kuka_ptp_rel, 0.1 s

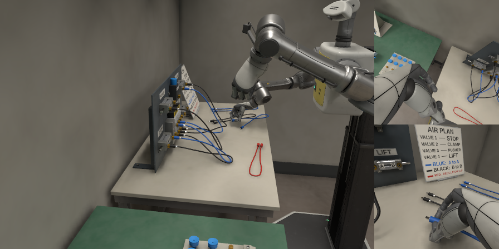R joints -3 60 -17 121 -161 55 -81, 512 -339 32, 37 41 -83, 74 -67 0, 1, tips 18 39 122, 19 63 123, 7 49 66, -11 47 59. L joints 9 95 17 82 -69 101 -121, 458 504 463, -13 -74 -67, -60 -48 64, 13, tips 16 -31 122, 18 -71 123, 7 -47 80, -11 -43 71. Torso joints 743. Base. Camera 471 1555 759, 16 -91 -37, -99 -17 0

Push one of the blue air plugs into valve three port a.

R: PTP_REL {A1 0.14, A2 1.14, A3 0.87, A4 1.29, A5 1.33, A6 1.09, A7 0.25}
R: GRIP(0.0)
R: SET_middle({middle_x 0.0, middle_y -0.2, middle_z 1.5})
L: GRIP(12.3)
